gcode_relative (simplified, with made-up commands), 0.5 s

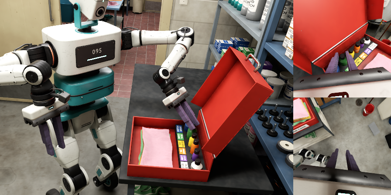R 434 -351 177, 17 3 -98, 21 -98 0, 32. L 580 210 107, 74 14 -66, 18 -98 0, 30. Base. Camera 1078 -620 780, -60 62 -51, 68 73 9

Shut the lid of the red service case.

T2 G91 G1 X-33.7 Y-10.2 Z51.2 A2.7 B0.7 C-1.8 S30.1
